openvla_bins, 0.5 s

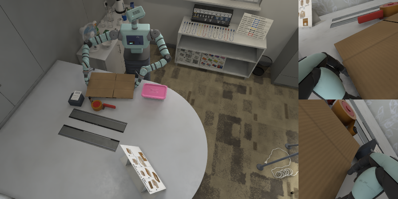R -666 -179 2150, -8 57 82, -3 82 -57, 36, tips 9 6 105, 10 72 105, 5 37 60. L -159 -147 2172, -48 49 73, 6 -81 58, 33, tips 13 -6 105, 11 -68 105, 5 -37 58. Base. Camera 2758, -2 -57 -82

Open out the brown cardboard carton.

146 101 88 127 149 113 99 128 128 127 128 128 127 128 128 127 128 128 128 128 127 129 109 128 130 128 128 126 128 128 128 129 128 128 128
